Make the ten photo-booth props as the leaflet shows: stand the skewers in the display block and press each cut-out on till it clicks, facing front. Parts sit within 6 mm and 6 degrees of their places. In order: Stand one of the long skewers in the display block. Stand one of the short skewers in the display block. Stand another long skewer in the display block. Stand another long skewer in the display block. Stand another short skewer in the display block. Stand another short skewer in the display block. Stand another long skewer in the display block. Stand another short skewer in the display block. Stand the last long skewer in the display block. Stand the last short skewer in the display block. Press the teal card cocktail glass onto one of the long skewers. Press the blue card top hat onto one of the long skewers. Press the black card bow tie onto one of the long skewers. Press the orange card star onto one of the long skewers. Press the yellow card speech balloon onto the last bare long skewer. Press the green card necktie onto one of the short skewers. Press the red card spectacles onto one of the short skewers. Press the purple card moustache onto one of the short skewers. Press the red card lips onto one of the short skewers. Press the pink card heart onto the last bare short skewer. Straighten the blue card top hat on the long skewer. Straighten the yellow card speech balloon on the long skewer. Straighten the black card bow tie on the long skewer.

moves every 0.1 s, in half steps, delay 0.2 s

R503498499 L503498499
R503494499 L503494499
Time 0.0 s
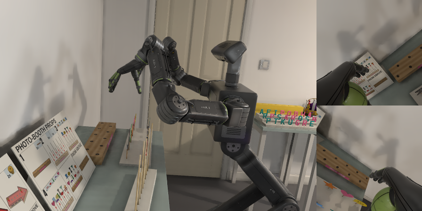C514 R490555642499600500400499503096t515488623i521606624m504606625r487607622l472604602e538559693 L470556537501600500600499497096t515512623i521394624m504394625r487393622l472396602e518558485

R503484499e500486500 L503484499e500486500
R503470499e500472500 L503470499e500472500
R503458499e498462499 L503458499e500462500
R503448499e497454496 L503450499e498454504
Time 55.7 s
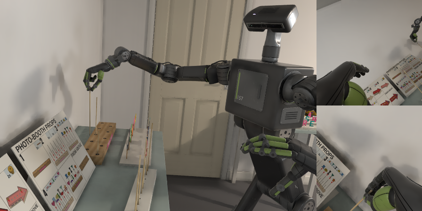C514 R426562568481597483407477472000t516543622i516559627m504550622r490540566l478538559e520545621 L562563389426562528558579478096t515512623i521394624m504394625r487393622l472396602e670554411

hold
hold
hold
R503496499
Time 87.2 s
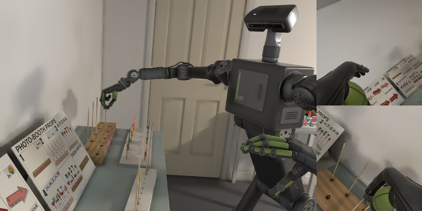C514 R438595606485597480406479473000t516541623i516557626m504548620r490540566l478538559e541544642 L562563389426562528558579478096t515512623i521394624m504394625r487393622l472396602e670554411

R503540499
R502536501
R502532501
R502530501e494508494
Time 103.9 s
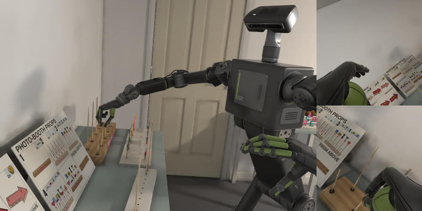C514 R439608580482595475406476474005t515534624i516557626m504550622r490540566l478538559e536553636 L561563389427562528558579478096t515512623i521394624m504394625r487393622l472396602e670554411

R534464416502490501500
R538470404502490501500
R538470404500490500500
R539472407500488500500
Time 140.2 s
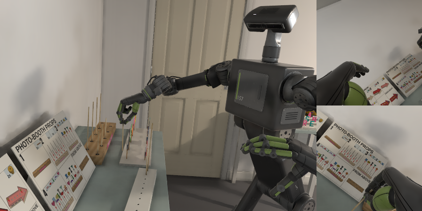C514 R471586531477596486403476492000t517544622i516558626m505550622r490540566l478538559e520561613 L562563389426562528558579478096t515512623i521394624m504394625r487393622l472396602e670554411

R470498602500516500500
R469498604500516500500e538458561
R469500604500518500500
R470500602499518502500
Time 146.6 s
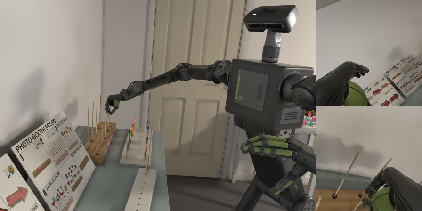C514 R438606631468595501417471547007t515532624i517558626m504550622r490540566l478538559e543543644 L561563389427562528558579478096t515512623i521394624m504394625r487393622l472396602e670554411

Rt500501500
hold
Rt500504501i499498500m501492487
R502496501m502490460
R502492501t500501500m502496455
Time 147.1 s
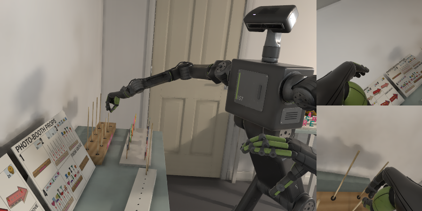C514 R438604631468595501416471547006t515533624i517558626m504550622r490540566l478538559e544542644 L561563389427562528558579478096t515512623i521394624m504394625r487393622l472396602e670554411

Rt500503500m501502472
Rm499503489
Rt500502500m500501497
hold
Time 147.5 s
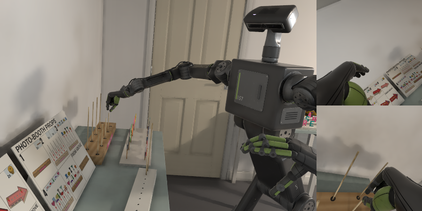C514 R438603631468595501417471547000t515536624i516556626m506543577r490540566l478538559e544542644 L562563389426562528558579478096t515512623i521394624m504394625r487393622l472396602e670554411

Rt499495500m500495501
Rm499499506
Rm499501507
Rt500498500m500502508
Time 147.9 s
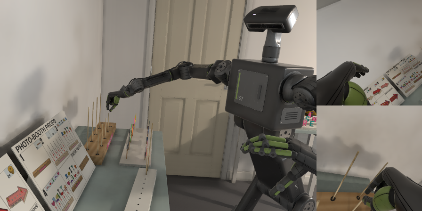C514 R438603631468595501416471547000t515536625i516556626m506541576r490540566l478538559e544542644 L561563389426562528558579478096t515512623i521394624m504394625r487393622l472396602e670554411

Rm500500506
Rm500499505
Rm500499505
Rm500499505
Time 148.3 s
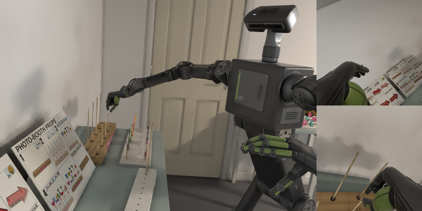C514 R438603631468595501416471547001t514533625i516556626m506542586r490540566l478538559e544542644 L561563389426562528558579478096t515512623i521394624m504394625r487393622l472396602e670554411

Rm500500505
Rm500500505
Rm500500505
Rm500500505
Rm500500505
R504496497m500500505
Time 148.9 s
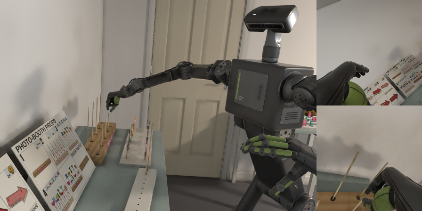C514 R438603631468595501416471547001t514533625i516556626m506541595r490540566l478538559e544542644 L561563389426562528558579478096t515512623i521394624m504394625r487393622l472396602e670554411

R510490485500496500500m500501505
R521484470500490500500m499501505
R536478449500486500500m499501505
R549474431500482500500m500501505
R556474421501478498500m500501505
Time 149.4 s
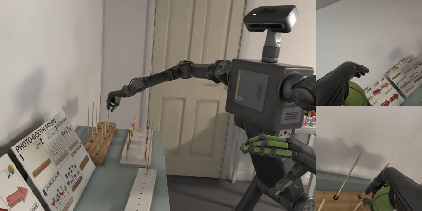C514 R440602628468595500415471544001t514533625i516556626m506541602r490540566l478538559e545540645 L561563389427562528558578478096t515512623i521394624m504394625r487393622l472396602e670554411

R559476416501474498500m500502505
R559476416501474498500m500502505
R558478413501476498500m500502505
R558478413501476498500m500502505
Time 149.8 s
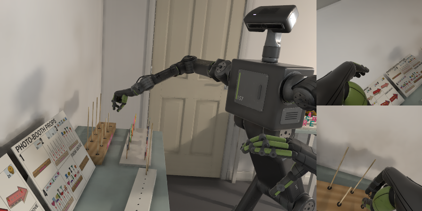C514 R451596611468595496409471529002t515533625i516556626m505542608r490540566l478538559e549532648 L562563389426562528558579478096t515512623i521394624m504394625r487393622l472396602e670554411

R558478413501474498500m500503505
R558478413501474498500m500504505
R558478413499474497500m500504505
R558480413499476497500m500504505
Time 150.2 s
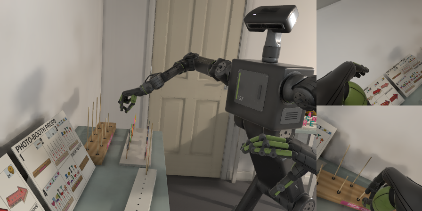C514 R464591592470595491405471512002t515533625i516556626m505544614r490540566l478538559e551529648 L562563389426562528558579478096t515512623i521394624m504394625r487393622l472396602e670554411

R558480413501476498500m499504505
R558480413501474498500
R557480415501474498500
R557482415499476497500m500501501e467542480
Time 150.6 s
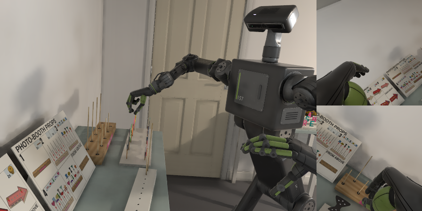C514 R477587572473595487404472493004t515533625i516556626m505548620r490540566l478538559e549532648 L562563389426562528558579478096t515512623i521394624m504394625r487393622l472396602e670554411

R558482413498476499500e462548473
R558480413500476500500e453550461
R558482413501476498500e447556451
R551482418501476498500
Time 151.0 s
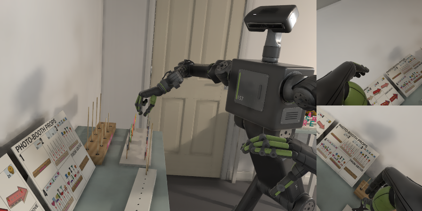C514 R490583553477596482407473475005t515533625i516556626m504550622r490540566l478538559e542541643 L562563389426562528558579478096t515512623i521394624m504394625r487393622l472396602e670554411

R529490450501484498500
R509496484
hold
hold
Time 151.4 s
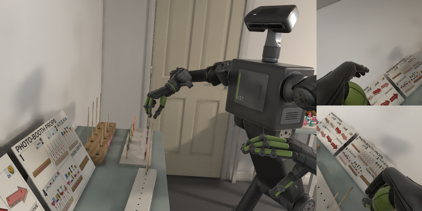C514 R500580537480596480412474461005t515533625i516556626m504550622r490540566l478538559e532552633 L562563388426562528558579478096t515512623i521394624m504394625r487393622l472396602e670554411

hold
hold
hold
R501500503
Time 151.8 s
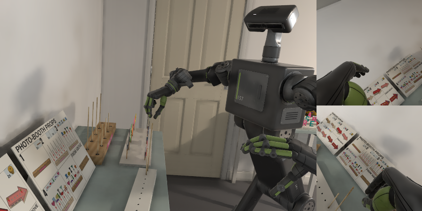C514 R500580536481596480412474461005t515533625i516556626m504550622r490540566l478538559e532552633 L562563389426562528558579478096t515512623i521394624m504394625r487393622l472396602e670554411

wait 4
R504498497 B500499498
R505498491500498500500 B501497496
R506500485 B501496494
R506500480500496500500 B502494492
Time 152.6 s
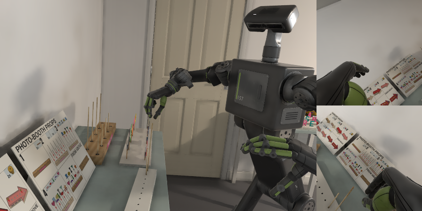C514 R500580537481596480412474461005t515533625i516556626m504550622r490540566l478538559e532552633 L562563389426562528558579478096t515512623i521394624m504394625r487393622l472396602e669554411

R509498475 B502493489
R509498471498496499500 B502492487
R513500464498494499500 B502491486
R515500460500492500500 B503490484
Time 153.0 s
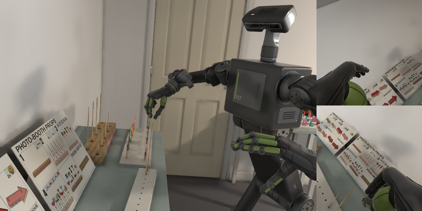C514 R501580536481596480412474460005t515533625i516556626m504550622r490540566l478538559e529556632 L557563391427562529557579477096t515512623i521394624m504394625r487393622l472396602e665554412

R516498457500492500500 B503489483
R517498452500492500500 B504487481
R518500450500492500500 B504486480
R519498449499492502500 B504486479
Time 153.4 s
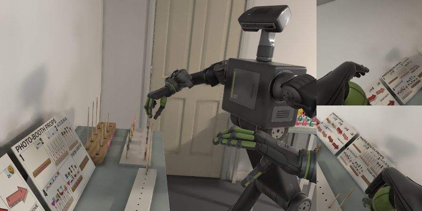C514 R501580536481596480412474460005t515533625i516556626m504550622r490540566l478538559e526561630 L548563398429562533556579474096t515512623i521394624m504394625r487393622l472396602e656554413

R520498445499492502500e471514439 B504486478
R524498443500490500500 B504485477
R522498442500490500500 B504485477
R522498442498490499500 B504485476
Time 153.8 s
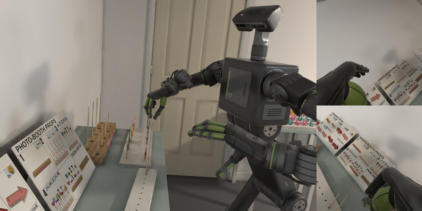C514 R500580536481596480412474461005t515533625i516556626m504550622r490540566l478538559e521566628 L534563409431562538554578470096t515512623i521394624m504394625r487393622l472396602e644554416

R521498441498490499500 B504485476
R521498441500490500500 B504484476
R522498442500492500500 B504484477
R523498444499492502500e482502440 B504485478
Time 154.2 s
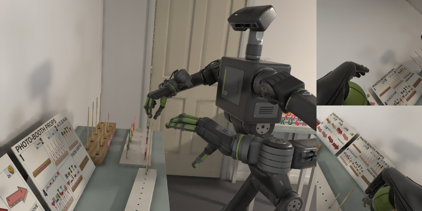C514 R501580536481596480412474460005t515533625i516556626m504550622r490540566l478538559e519569627 L521563420434562542552579467096t515512623i521394624m504394625r487393622l472396602e632554419

R520498445499490502500 B504486478
R519498447500490500500 B503487478
R520498450500492500500 B503487480
R518498453498494499500 B503488482
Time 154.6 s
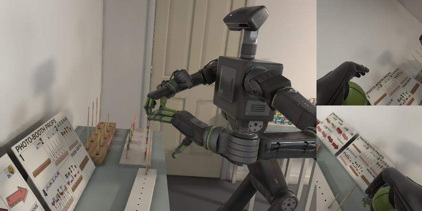C514 R501580536481596480412474460005t515533625i516556626m504550622r490540566l478538559e517570626 L510563431437562546550579463096t515512623i521394624m504394625r487393622l472396602e619554424

R516498457498494499500 B503489483
R515498463499494502500 B503489484
R514498466499494502500 B503490486
R511498472500494500500 B502492487
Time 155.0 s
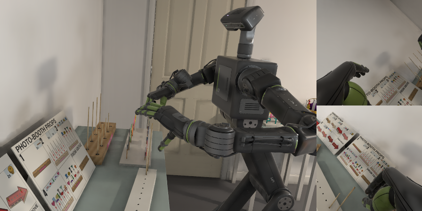C514 R501580536481596480412475461005t515533625i516556626m504550622r490540566l478538559e517571625 L500563443440562551547579460096t515512623i521394624m504394625r487393622l472396602e610554429

R511498474500496500500e493494476 B502494489
R511496479500496500500 B502495492
R508496486 B501496494
R504498493 B501497496
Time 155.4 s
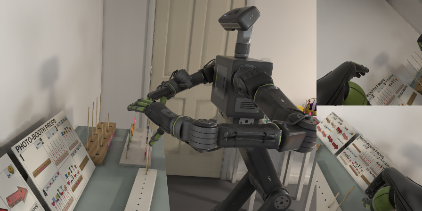C514 R501580537481596480412474461005t515533625i516556626m504550622r490540566l478538559e517571626 L494563451442562553546578458096t515512623i521394624m504394625r487393622l472396602e603554432

R504498497
hold
hold
R499488493500496500500
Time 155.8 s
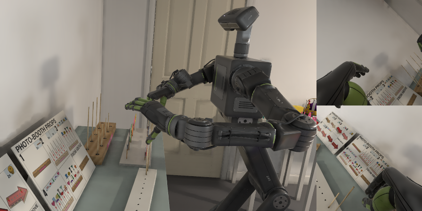C514 R501580536481596480412474461005t515533625i516556626m504550622r490540566l478538559e517570626 L492563454443562554545579458096t515512623i521394624m504394625r487393622l472396602e601554433

R498476483501490498500
R495466475501486498500
R494462469501486498500
R494468474501488498500
